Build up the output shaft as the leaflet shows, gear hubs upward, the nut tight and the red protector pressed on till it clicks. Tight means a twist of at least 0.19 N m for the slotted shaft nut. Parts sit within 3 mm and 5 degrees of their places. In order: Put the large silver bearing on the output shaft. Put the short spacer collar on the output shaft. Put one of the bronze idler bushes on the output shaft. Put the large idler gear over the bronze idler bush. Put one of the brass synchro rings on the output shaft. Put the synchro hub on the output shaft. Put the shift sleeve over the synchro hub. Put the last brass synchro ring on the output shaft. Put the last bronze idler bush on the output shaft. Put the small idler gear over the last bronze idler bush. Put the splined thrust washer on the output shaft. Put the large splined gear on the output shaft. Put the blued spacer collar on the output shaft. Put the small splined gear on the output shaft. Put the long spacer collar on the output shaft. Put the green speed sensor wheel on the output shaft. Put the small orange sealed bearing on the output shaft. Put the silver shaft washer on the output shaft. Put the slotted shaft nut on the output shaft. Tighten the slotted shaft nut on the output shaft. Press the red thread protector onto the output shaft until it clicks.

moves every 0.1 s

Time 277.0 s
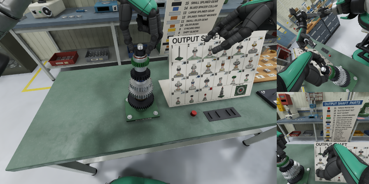C548 R550534321439579507511500599032t516515625i515579626m506544574r490540566l479539560e625530231 L501535319499600499401499512031t515476624i523429625m505430625r490460563l479460557e414528294

L500500498500437500500m500498500e465486480
L501499499501437500500l500500501
L501499500501437500500m500499500
L501500500501437500500t500501501r500500501
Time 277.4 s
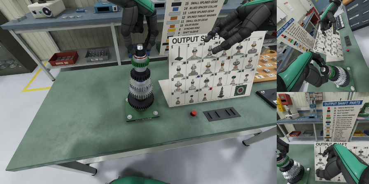C548 R550534321439579507511500599032t516515625i515579626m506544574r490540566l479539560e625530231 L501535319500600499427499432033t515477624i523428625m505428625r490460563l478460558e405521288

L501500500501437500500t500497501i501504500m501505500r500500503l501501502
L501499500501437500500m501505500e531469507
L501498500501450500500t500496500i500504500m501505500
L500498500501473500500t500499500i499500500m500501500
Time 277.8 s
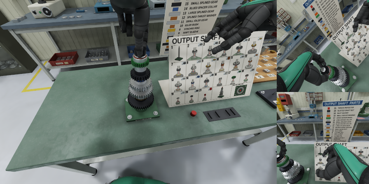C548 R550534321439579507511500599032t516515625i515579626m506544574r490540566l479539560e625530231 L501535319501600500493500400028t515475625i524432625m507431626r490460566l479461559e414510290

Lt500490498i499504499m500505498r500500499l500499499
Lt501481495i499508498m499510496r500500497l500500498
Lt501482495l501500497
L500499500500504501500t501482494i499508498m499510496r500500497l501500497
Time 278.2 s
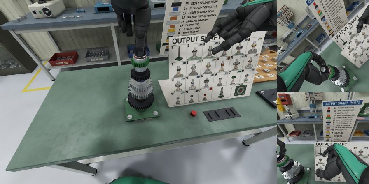C548 R550534321439579507511500599032t516515625i515579626m506544574r490540566l479539560e625530231 L501535319501600500496500400025t516472624i524433625m506432625r490460563l479461557e416510290

L499499500500524501500t501480493i499509497m500511495r500500497
L499500500500547500500t501485496i499507499m500509497r500500497l500500498e470519491
L498499500500560499500t500485496i499506499r500500497l500500498
L499499500500562499500t500482495i499507498m500509497l500500498
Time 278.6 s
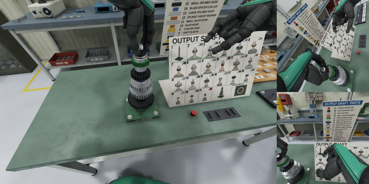C548 R550534321439579507511500599032t516515625i515579626m506544574r490540566l479539560e626530231 L501535319499600499437499422024t517472624i524433625m506432625r490460560l479461554e408516288

L500500501500562499500t500480494i499509497m500511496r500499497l500499498
L500499501500563499500t500479493i499510497m500512496l500499498
L500499501500563499500t500477492i498511497m500513495
L500499501500563499500t500483495i499508498m500510497e528513517
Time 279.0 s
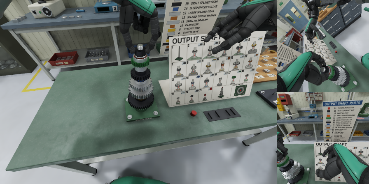C548 R550534321439579507511500599032t516515625i515579626m506544574r490540566l479539560e625530231 L501535319499600500400499498024t517472624i524434625m507433625r491459557l479460552e408526290

L500499500500563499500t500494499i500503500m500503499
L501499500499555499500t500501500i500499500m500499500r500500501l500500501
L501499500499515499500t500501500i500499500m500499500
L501500499500470500500t499501500i500498500m500498500e477497490
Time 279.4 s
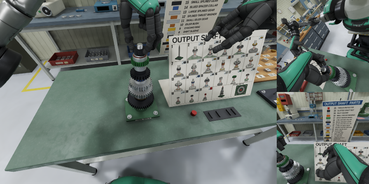C549 R550534321439579507511500599032t516515625i515579626m506544574r490540566l479539560e625529231 L501534319500600500409500541028t518475625i524432625m507431625r491459558l478460553e420528296

L499500499500444501500t498501500i500497500m500497500
L499499498500439500500t499502500i500497500m500497500
L500500499500438500500e472483482
L501500499500437500500t499502500r500500502l500500502
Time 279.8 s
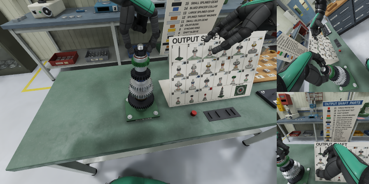C548 R550534321439579507511500599032t516515625i515579626m506544574r490540566l479539560e625530231 L501535319499600499409499459033t517477625i524429625m507428625r491459558l478460553e406524289

L501499499500437500500l501502503
L501499499501438500500t498496500i499502500m500503500r499501507l500501506
L501499500501438500500t499494500i499505500m500505500e526469505
L501500500501445500500m500505500l500500503
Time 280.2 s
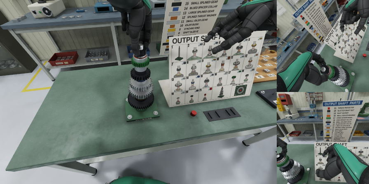C548 R550534321439579507511500599032t516515625i515579626m506544574r490540566l479539560e625530231 L501535319501600499472500404028t515474625i524431625m507431626r490460565l478461559e409514288

L501499500501485501500t500499500i500502500m500501500
L500500500500530501500t501490497i500503499m499505498r500499500l501500500
L498500500500557501500t502481494i499507498m499509496r500500497l501500498e473526493
L497500500500562500500t502476492i499509497m499512495
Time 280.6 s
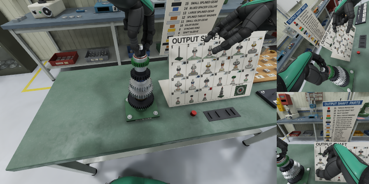C548 R550534321439579507511500599032t516515625i515579626m506544574r490540566l479539560e626530231 L501535319499600500437499422024t518472624i524433625m506432625r490460564l479461558e407516288

L499499501500563499500t499477492i499510497r500500497l501500497
L499499502500563499500t498477492i499511497m500513495r500500497
L499499502500563499500l501500497e515519512
L500499502500563499500t498482494i499507498m500509497l500500498
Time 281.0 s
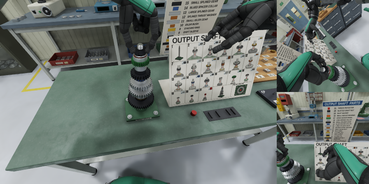C548 R550534321439579507511499599032t516515625i515579626m506544574r490540566l479539560e625530231 L501535319499600500400499497023t518471624i524434625m506432625r490460561l479461555e408525290

L501498502500563499500t499494498i499503499m500503499r500500501l500500501
L501499501500556499500t500501500i500499500m499500500
L501499501499516499500t500501500i500499500m500499500e512499505
L501499500499471500500t499501500i500498500m500498500
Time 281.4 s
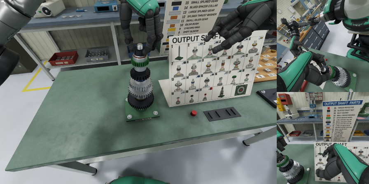C548 R550534321439579507511500599032t516515625i515579626m506544574r490540566l479539560e625529231 L500535319500600500409500542028t520475624i524432625m505432625r490460562l479461556e419527295

L499499499500444501500t498501500i500498500m500497500
L499499498500438500500t499502500i500498500
L501499499500437500500i499498500e471482481
L502500499500438500500t500501500
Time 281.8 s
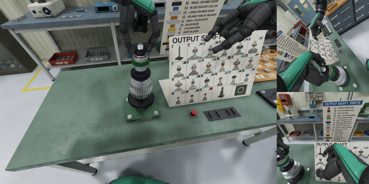C548 R550534321439579507511500599032t516515625i515579626m506544574r490540566l479539560e625530231 L501535319500600499409499458032t518476624i524429625m505429625r490460562l479461556e406523289

L501500499500438500500t499502500r500500502l500500501
L501500499501438500500t497498500i500502500m501502500r500500504l500500503
L501499500501437500500t497495500i500504500m501504500e524469505
L501499500501445501500m501504500
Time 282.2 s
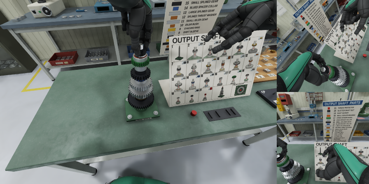C548 R550534321439579507511500599032t516515625i515579626m506544574r490540566l479539560e625530231 L501535319501600500472500404028t516475625i523431625m506431625r490460566l479461559e409512288

L500499500500486501500t499499500i500503500m500504500
L500500499500531501500t500496499i500501500m500502499
L498500500500556500500t501486496i499505499m500507497r500499498l500500498e472527493
L497500500500562500500t502476493i499508498m500510496r500500497l501500497
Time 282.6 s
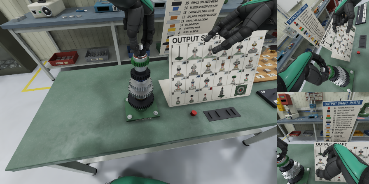C548 R550534321439579507511500599032t516515625i515579626m506544574r490540566l479539560e626530231 L501535319500600499437499422025t517473624i523433625m506432625r490460565l478461558e407515287

L499499501500563500500t501475492i499510497m500512496r500500497
L500499501500563499500t499476492i499511497m499513496r500500497l501499497
L500499501500563499500m499513495r500500497e517517513
L500499501500563499500t499482495i499508498m500510497r500500498l500500499
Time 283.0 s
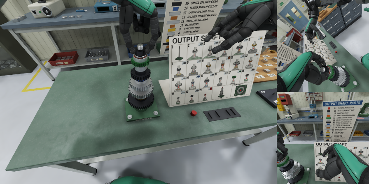C548 R550534321439579507511500599032t516515625i515579626m506544574r490540566l479539560e626530231 L501535319499600500400499497023t518472624i524434625m506432625r490460561l479460555e407525290

L501499501500564499500t500494498i500503499m501503499r500500501l500501501
L501499501500556499500t500501500i500499500m501499500r500500502
L501499500499516499500t500501500i500498500m500499500e512500505
L501500500499470500500t499501500i500498500m500498500
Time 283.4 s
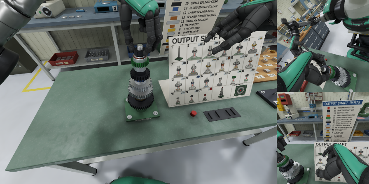C548 R550534321439579507511500599032t516515625i515579626m506544574r490540566l479539560e625530231 L500535319500600500409500541028t519475625i524432625m507431625r490460563l479461556e419527295

L499499499500444501500t498501500i500498500m500497500
L499499498500439500500t499502500i500497500m500497500e464487480
L501499498500438500500i499497500
L502500499500438500500t500502500i499498500l500500501
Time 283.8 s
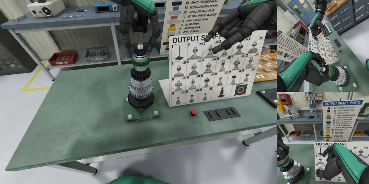C548 R550534321439579507511500599032t516515625i515579626m506544574r490540566l479539560e625530231 L501535319499600499409499459033t517477625i524428625m507428625r490460563l479461556e405522288

L502499499501438500500t499502500i499500500r500500502l500500502
L500500499501437500500t498496500i500502501m500503500r500500503l500500503
L500499499500437500500t498494500i501504501m500505500e525469505
L501499500500441500500i501505500m500505500
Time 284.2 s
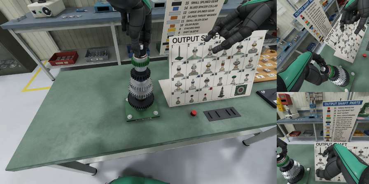C548 R550534321439579507511500599032t516515625i515579626m506544574r490540566l479539560e625530231 L501535319501600499473499404028t516474625i524430626m507430626r490460566l478461559e409512288

L501499501501462501500t499499499i500502499m500501499
L500500500501484502500t501490497i499505498m499505497r500499499l500500499
Lt502480494i499508498m499510496r500500497l501500497
Lt503474492i498511498m499512496
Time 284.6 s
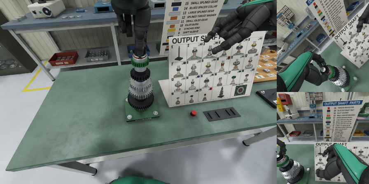C548 R550534321439579507511500599032t516515625i515579626m506544574r490540566l479539560e625530231 L501535319500600500496500400025t515473624i524433625m506431625r490460564l479461557e415507289

Li498511497m500512496r500500497l501499497
L500499500500513500500m500512496r500500497
L499499500499536500500r500500497l500499498e475515493
L498499500499554500500r500500497l500500498
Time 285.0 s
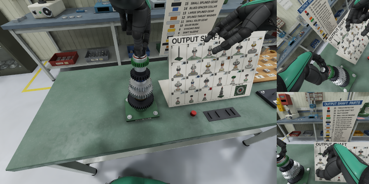C548 R550534321439579507511500599032t516515625i515579626m506544574r490540566l479539560e625530231 L501535319500600499465499406023t517471624i523434625m506432625r490460560l479460554e411510288

L498499500500562500500t501477492i499509498l500500498
L499499501501563499500t499478492r500499497l500499498
L500499501500563499500e495525503
L500499501500563499500t498479493i499509498m500510497l500499499
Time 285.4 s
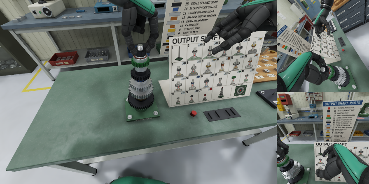C548 R550534321439579507511500599032t516515625i515579626m506544574r490540566l479539560e626530231 L501535319499600500406499466023t518471624i524434625m506432625r491459557l479459552e405521288

L500499501500563499500t498480493i499508498r499499499l500499499
L500499501500563499500t499490497i499504499m500505498r500499500
L501499501499564499500t501500500i499500500m500501500r500500501l500500501
L501499501499538499500t500501500i500499500m500499500r500501501l500501501e528501512
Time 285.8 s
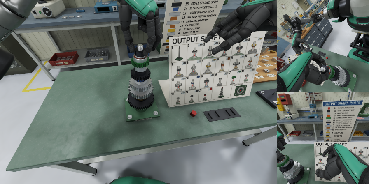C548 R550534321439579507511500599032t516515625i515579626m506544574r490540566l479539560e625530231 L501535319500600500412500548026t520473625i523433625m506432625r490459557l478459552e417527295

L501500500499491500500t499501500i500499500m500498500
L500500499500454501500t498500500i500498500m500497500
L499499498500440500500t499501500i500497500m500497500
L500499498501438499500t500502500i500497500e466485479
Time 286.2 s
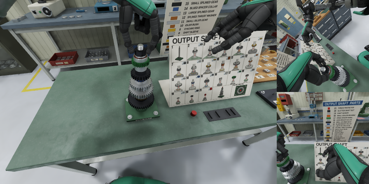C548 R550534321439579507511500599032t516515625i515579626m506544574r490540566l479539560e626530231 L501535319499600499401499490031t518475625i524429625m506429625r490459558l478459552e410525291

L501499499500438500500m500500499
L502499499500438500500t499503500i500499500m500501500r500500502l501500501
L501499499500438500500t498502500m500500501r500501503l500500503e506470497
L501500499501437500500t497494500i500505500m501504501r500500508l501502507
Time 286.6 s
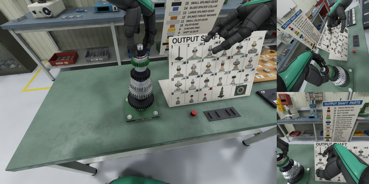C548 R550534321439579507511500599032t516515625i515579626m506544574r490540566l479539560e625530231 L501535319500600499443499418034t517478625i524428625m506429625r490460560l478460554e405516286

L500499500501437500500t498494500
L501499500501463500500t499495500i500505500m500506500
L500499500500510501500t500495498i499502499m499504498
L499500500500546501500t502485496i499505499m499508497r500500498l500499498e475521493
